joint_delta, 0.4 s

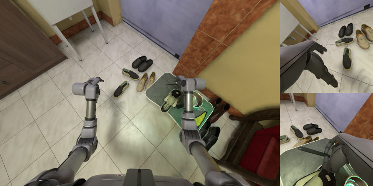R joints 19 9 91 20 -77 13, 572 -280 437, -9 30 -95, 99 -10 -12, 1, tips 15 33 108, 22 55 110, 5 44 63, -12 42 56, -28 40 51. L joints 10 12 104 11 -77 3, 528 331 454, 0 0 -100, -100 0 0, 96, tips 15 12 123, 26 -105 124, 5 -106 125, -11 -40 66, -27 -38 59. Torso joints 56. Base. Camera 216 2 1143, 36 1 -93, 3 -100 0

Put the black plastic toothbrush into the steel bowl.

R501501500501500500499t500504499i499495497m500500500r500500500l500500500 L501499499498501499500t500500500r500500500l500500501 B439408508
